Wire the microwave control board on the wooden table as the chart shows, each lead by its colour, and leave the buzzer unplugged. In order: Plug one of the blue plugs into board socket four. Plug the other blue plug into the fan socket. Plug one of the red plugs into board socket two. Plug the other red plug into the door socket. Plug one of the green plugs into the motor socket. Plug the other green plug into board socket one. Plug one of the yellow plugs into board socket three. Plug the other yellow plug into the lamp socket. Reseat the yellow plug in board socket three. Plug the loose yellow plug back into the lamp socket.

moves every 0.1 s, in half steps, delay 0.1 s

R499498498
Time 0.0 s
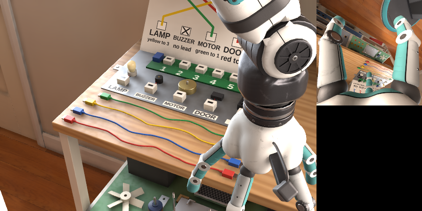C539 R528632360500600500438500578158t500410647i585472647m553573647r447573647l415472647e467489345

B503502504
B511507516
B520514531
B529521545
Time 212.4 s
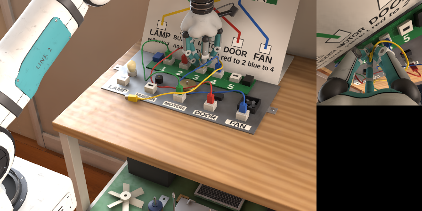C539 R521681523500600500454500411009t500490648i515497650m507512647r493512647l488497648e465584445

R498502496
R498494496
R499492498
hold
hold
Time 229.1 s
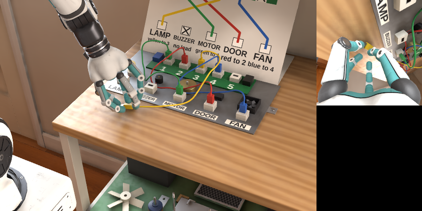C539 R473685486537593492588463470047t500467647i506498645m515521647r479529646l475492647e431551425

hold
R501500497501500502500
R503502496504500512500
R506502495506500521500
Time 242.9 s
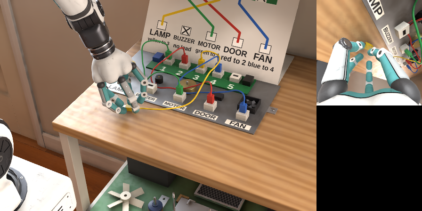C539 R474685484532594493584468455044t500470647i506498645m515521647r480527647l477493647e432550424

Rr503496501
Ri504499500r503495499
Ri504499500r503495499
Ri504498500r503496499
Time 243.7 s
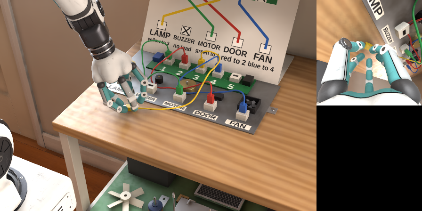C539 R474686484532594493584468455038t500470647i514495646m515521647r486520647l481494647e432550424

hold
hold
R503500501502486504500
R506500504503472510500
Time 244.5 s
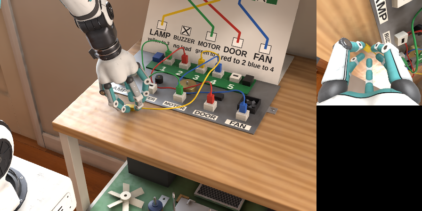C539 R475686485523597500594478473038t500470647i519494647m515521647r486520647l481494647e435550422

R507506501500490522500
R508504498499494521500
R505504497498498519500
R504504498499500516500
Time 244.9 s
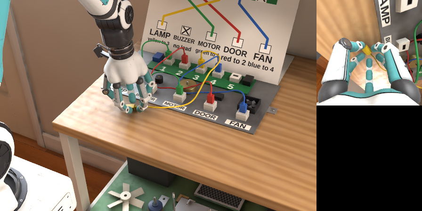C539 R476688486508600501598493482038t500470647i519494647m515521647r486520647l481494647e439551423

R504502498500500509500
hold
R501498497500500500500
Rt500501500
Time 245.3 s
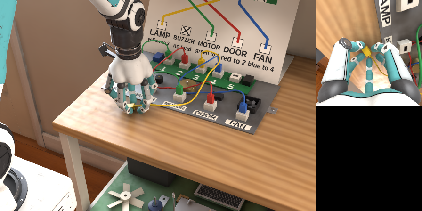C539 R476689486500600500598500482038t500470647i519494647m515521647r486520647l481494647e442553424

R501500497
R501504497
R499506498
hold
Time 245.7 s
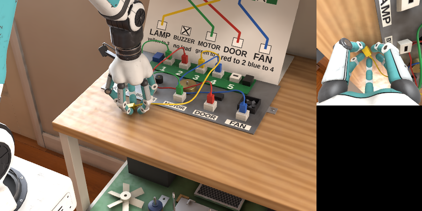C539 R476689486500600500598500482038t500470646i519494647m515521647r486520647l481494647e442553424

Rt500499500
R501500497m501500500
Ri501499500
Ri499500500m502500500r501498500l502501500
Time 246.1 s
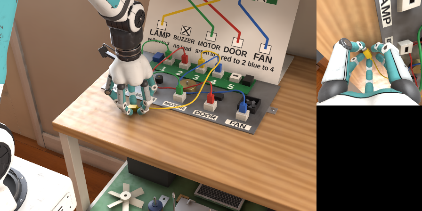C539 R476689486500600500598500482038t500470646i519494647m515521647r486520647l481494647e442553424

Ri496501500m498496500r502496500l504501500
hold
Rr502496500l504501500
Rm496497500r503497500l504502500
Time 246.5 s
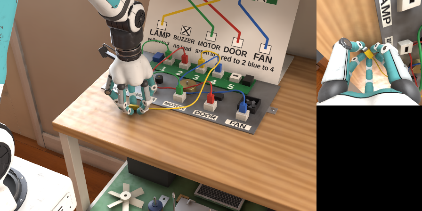C539 R476689486500600500598500482034t500469646i517495647m514518647r487517647l483494647e442553424

Rm497497500r503497500
Rm497497500r504497500l504502500
Rm497496499r504496498
hold
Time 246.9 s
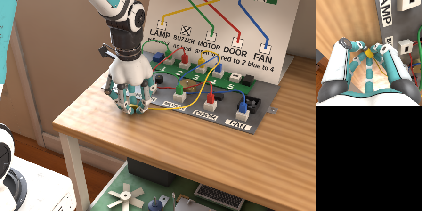C539 R476689486500600500598500482031t500469647i517494647m512517647r489516648l485495648e442553424

hold
Rt500502500m499499499r498501500
Rt500507500i508497499m505506500r494507500l488496499
Rt500504500i514496499m508511499r490511499l483494498
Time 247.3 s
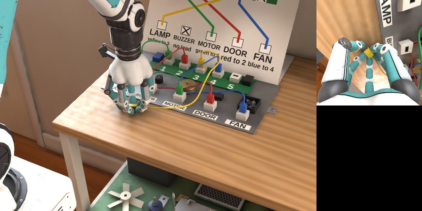C539 R476689486500600500598500482029t500468647i517494647m511515647r490515647l486495648e442553424

R502500499t500502499i516495498m509513498r492510499l479493497
R501496497i509497500m506509499r495506500l488496499
R501492497t500498499i502499500m502502500r499502500l497499500
R499480498t500498500i499500501m499499501l502501501
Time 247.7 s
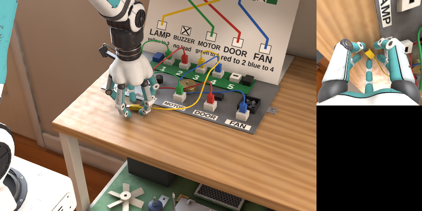C539 R476689486500600500598500482045t500472646i530490646m519526645r482525646l469490645e442553424

R504470500l503501501
R515462503m499498501
R523464506
R515480503
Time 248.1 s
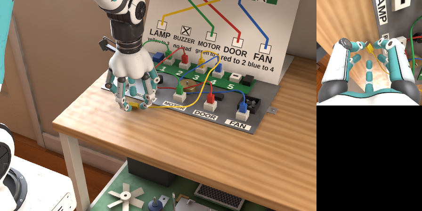C539 R478684487500600500598500482045t500470646i530490647m518525646r482525646l470490646e441551422

R504494500
hold
hold
Rt500497501i496501501m497497500r498503501l504501501
hold
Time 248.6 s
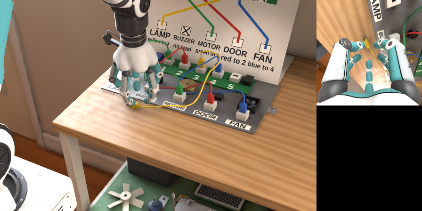C539 R480681487500600500598500482045t500470646i529490647m518525647r482525646l471490646e441551421

Rt500498500r498503500
Ri496502501l504502500
Ri496502501
Rl502501499
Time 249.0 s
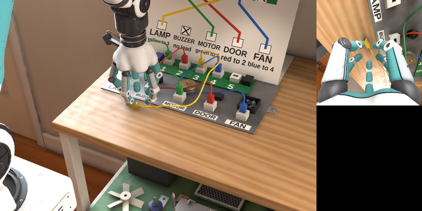C539 R480681487500600500598500482046t500468647i526491648m516522647r480528647l475492647e441551421

Ri496501500
Ri496501500
Ri496501500
Ri496501500
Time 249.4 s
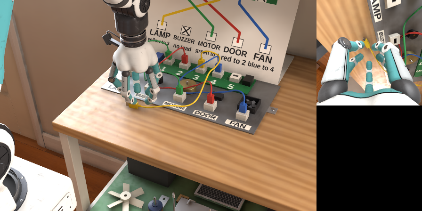C539 R480681487500600500598500482046t500468647i522493649m515522647r480528646l477493646e441551421

Ri496501500
Ri496501500
Ri496501499
Ri495502499
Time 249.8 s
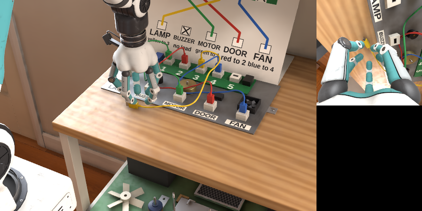C539 R480681487500600500598500482046t500468647i517494649m515522647r480528646l477493646e441551421

Ri495502499
Ri495502499
Ri494502498
Ri494502497
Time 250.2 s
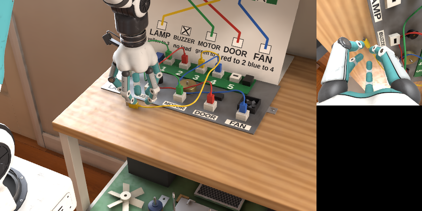C539 R480681487500600500598500482046t500468646i512496648m515522647r480528646l477493646e441551421

hold
Ri497501499
hold
hold
R500502500500510500500
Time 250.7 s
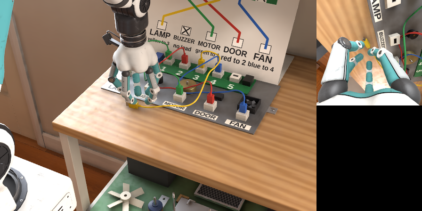C539 R480681487500600500598500482046t500468646i506498646m515522647r480528646l477493646e441551421

R498506505500522500500
R496510506500526500500
R498510505500526500500
R498508505500526500500
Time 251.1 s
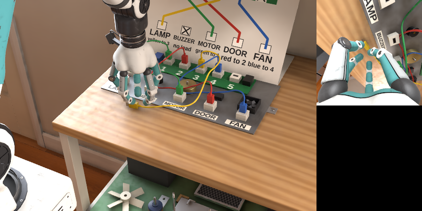C539 R479683488500600500595500470046t500468646i506498646m515522647r480528646l477493646e441552423

R498508505500524500500
R499512503502514499500
R499518498
R500516496
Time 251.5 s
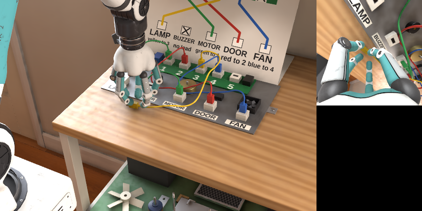C539 R479685490500600500589499455046t500468646i506498646m515522647r480528646l477493646e442553425

R501508497
R500500496
R498498492
R497494490
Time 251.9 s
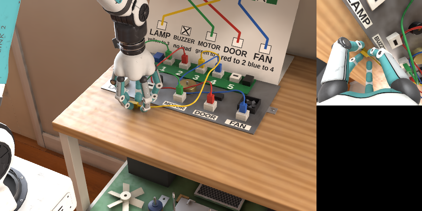C539 R478688489500600500589499455046t500468646i506498646m515522647r480528646l477493646e443554426

R496492488
R498494487
R498496487
R497496486
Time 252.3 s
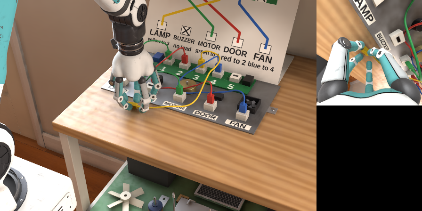C539 R478687487501600500589499455046t500468646i506498646m515522647r480528646l477493646e442553424

R495498485
R495500485
R495500487
R498500487
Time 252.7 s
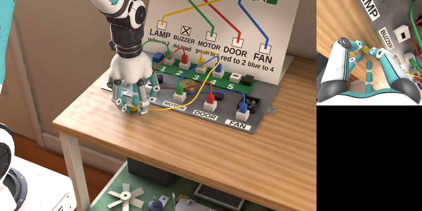C539 R477687485501600500589499455046t500468646i506498645m515522647r480528646l477493646e441552422

R499500489
hold
hold
Ri501500500
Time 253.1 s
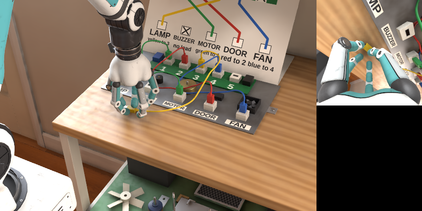C539 R476687483501600500589500455046t500468646i505498645m515522647r480528646l477493646e441551421

hold
R499498498499500498500i501499500
R497498499495500487500i501499500
R497498499492500475500
R496496500492500475500
R496494500493498477500i500501501
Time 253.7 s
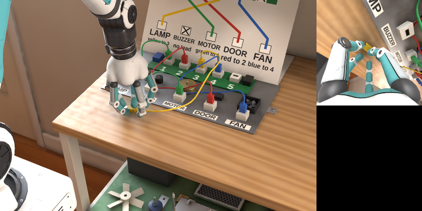C539 R476687483510599497589489455046t500468646i506498645m515522647r480528646l477493646e439551422

R496494500493496477500
R496496500492494479500i499501500
R497496499496496488500
hold
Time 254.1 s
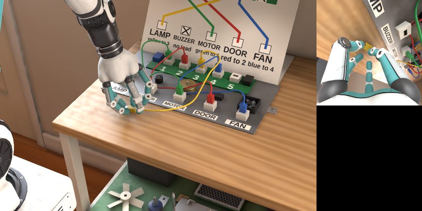C539 R476686483527596491586472458046t500468646i506498646m515522647r480528646l477493646e435551424

hold
hold
Ri504498501r502497501l504501500
hold
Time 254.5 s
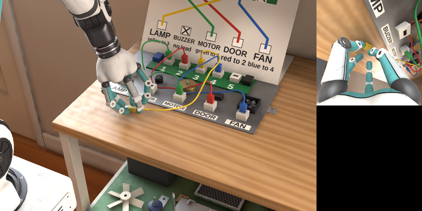C539 R476686484528595492586471459046t500468646i506498645m515522647r480528646l477493646e434551424

Rr502497501
Ri504499500r503496500
Ri504499500r503495499
Ri504499500r504495499
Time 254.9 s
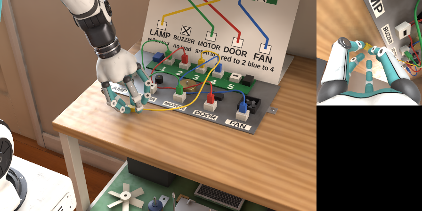C539 R476686484528596492586471459044t500468646i510497646m515522647r482525647l480494646e434551424

Ri504499500
Ri504499500
Ri504499500
Ri505498501
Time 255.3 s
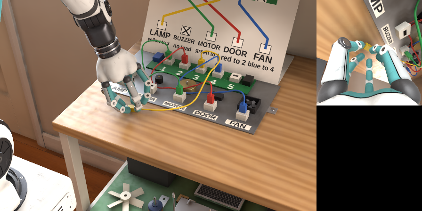C539 R476686484528596492586471459040t500468646i514496646m515522647r485520646l480494646e434551424

hold
hold
R504500500500488504500
R507502501503478510500i501500500
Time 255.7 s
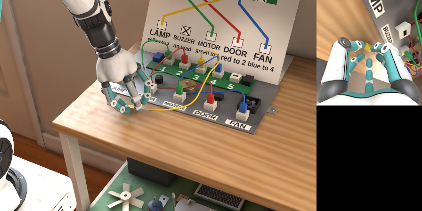C539 R476686484528596492586471459040t500468646i518494647m515522647r486520646l480494646e434551424

R508502503504476516500
R507504501504478521500
R509504500504482521500
R509504500504488521500
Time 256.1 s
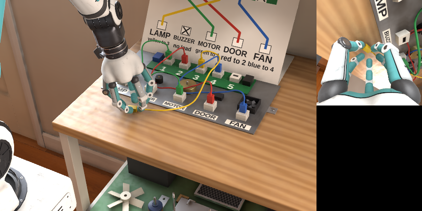C539 R477687485517599498595483475040t500468646i519494647m515522647r486520646l481494646e438551423

R506504499504494521500
R505506497503498519500
R504506496502500517500
R503504496501500515500
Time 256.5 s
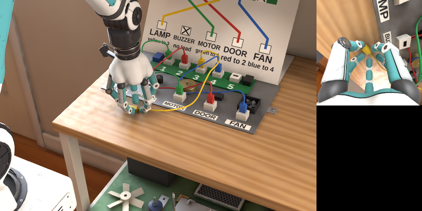C539 R478688485504600500598496479040t500468646i519494647m515522647r486520646l481494646e441552423

hold
hold
hold
Ri496501500m498496500r502497500l504501500
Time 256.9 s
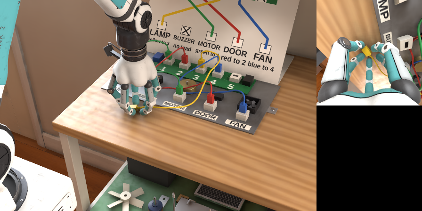C539 R478689485497600501598503479040t500468646i519494647m515522647r486520646l481494646e443553424

hold
Rr502497500
Rm497496500r502496500
Rm497496500r502497500
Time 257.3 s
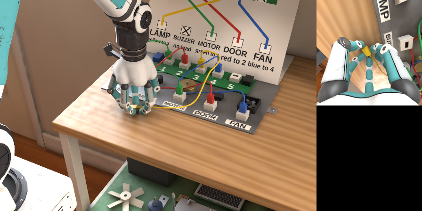C539 R478689485497600501598503479035t500468646i516495647m514518647r487518647l484495646e443553424

hold
hold
hold
hold
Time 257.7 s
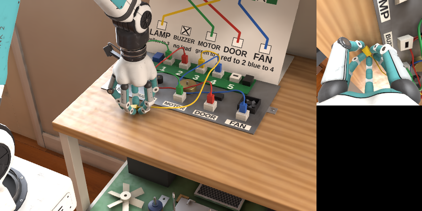C539 R478689485497600500598503479030t500468646i515495647m511515647r489515647l484495646e443553424

Rt500501500i496501500l504501500
hold
hold
Rt500501499i496501499
Ri496501499l504501499
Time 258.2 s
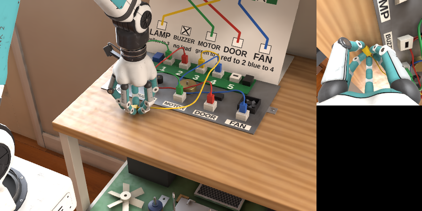C539 R478689485497600501598503479030t500468646i514496648m511515647r489515647l485495648e443553424

hold
Ri496501499l504501499
Rt500499500i495500499l504500499
Rt500499501l505499500
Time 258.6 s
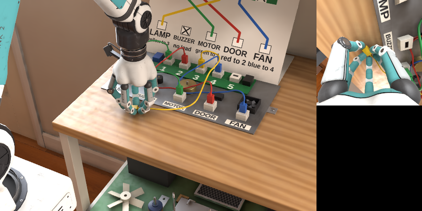C539 R478689485497600500598503479029t500469646i514496648m511515647r489515647l485496648e443553424

hold
hold
hold
Ri504498500l496498500
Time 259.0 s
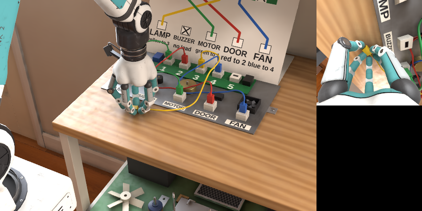C539 R478689485497600500598503479030t500468646i514496649m511515647r489515647l486496650e443553423

hold
Ri503497500
Rt500501499i504498500l496498500
Ri504499500l496498500
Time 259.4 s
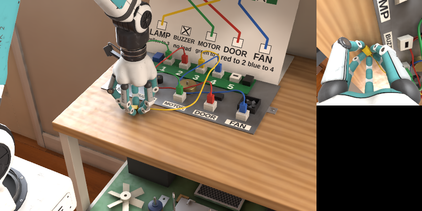C539 R478689485497600500598503479030t500468647i517494649m511515647r489515647l483494649e443553424

Rt500501499i503500500l496498500
Ri500501499l498499499
Ri498501498l501501498
Rl503502498
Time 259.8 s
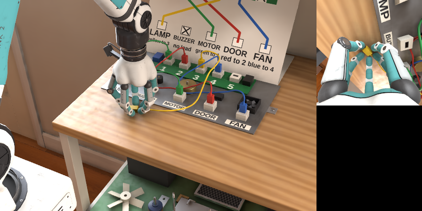C539 R478689485497600500598503479029t500469646i520494649m511515647r489515647l479493649e443553424

Rt500500501
Rt500499502i499500499
hold
Rt500498502
Rt500499500
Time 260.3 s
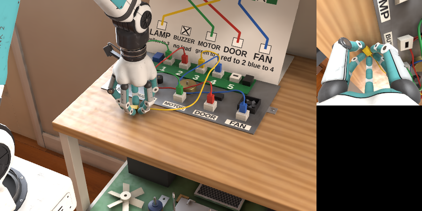C539 R478689485497600500598503479030t500468647i517494647m511515647r489515647l482494647e443553424

hold
Rt500500498
Rt500501497
R501500497
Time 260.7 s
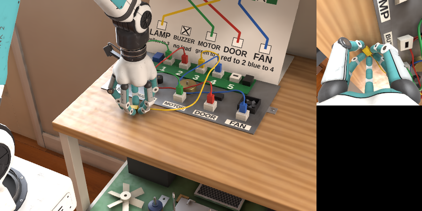C539 R478689485497600501598503479030t500467647i517494646m511515647r489515647l482494647e443553424

Rt500501499
R499502498t500500501
R499502498501500502500t500500502
hold
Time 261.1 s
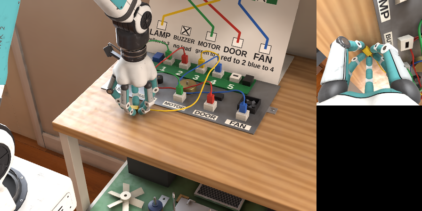C539 R478689485497600501598503479030t500468645i517494646m511515647r489515647l482494647e443553424

Rt500500502m500500499
Rt500501502m501501499
Rt500501501
Rt500502499
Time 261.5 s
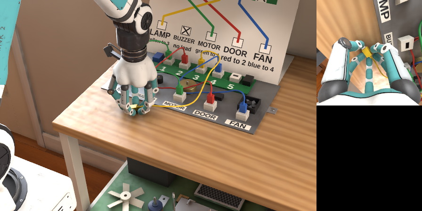C539 R478689485496600501598504479030t500467648i517494646m510514646r489515646l482494647e444553424

Rt500501498m500500501
Rt500500498i498501500l502501499
Rt500498500r499501501l502501500
hold
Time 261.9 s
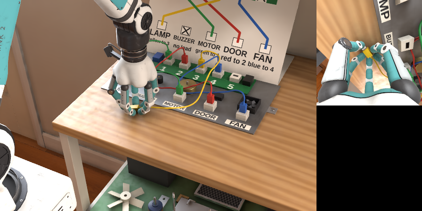C539 R478689485496600501598504479029t500469646i517494646m511515646r489515646l482495647e444553424

Rm499499500
Rl501500500
hold
hold
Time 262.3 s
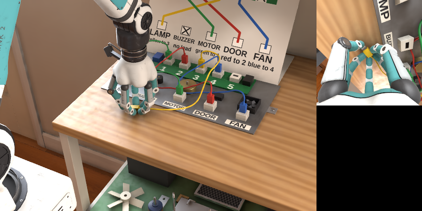C539 R478689485496600501598504479030t500467647i516495647m510514647r489515647l484495647e444553424

Rr499501500
Rm501501500
hold
Rr500500501
hold
Rm501501501l501499499
